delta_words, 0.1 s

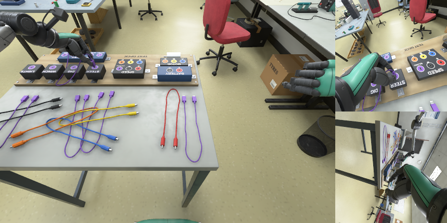R 342 266 321, -21 56 80, -97 0 -26, 12, tips 15 27 124, 15 66 125, 7 43 74, -10 40 66, -21 39 60. L -299 321 524, 36 93 6, 9 3 -100, 2, tips 14 -34 125, 16 -58 126, 7 -45 63, -10 -43 56, -22 -42 51. Base. Head 0 40. Camera 399, 0 77 64, 100 0 0

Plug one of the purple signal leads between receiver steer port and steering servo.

R right 0t500500500i500500500m499500500r500499500l500500500 L right 0 tipaway 0 close 2t503479493i504521492m500500499r499500500l501500500 B500500500 E501500
